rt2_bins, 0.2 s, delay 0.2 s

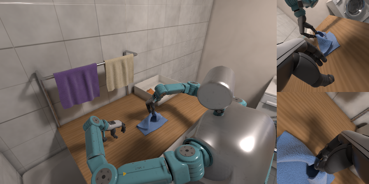R 547 -35 94, -21 0 -98, 98 0 -21, 3, tips 14 33 125, 21 51 126, 4 51 126. L 530 267 103, 1 -23 -97, -3 97 -23, 36, tips 15 -21 124, 21 -72 125, 4 -72 125. Base. Camera 4 574 762, 64 -57 -51, -67 -74 -1

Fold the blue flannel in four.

0 142 128 127 128 132 128 255 128 128 128 128 128 128 128 128 128 128 128 128 128 128 128 158 128 128 128 128 128 128 128 128 128 128 128 128
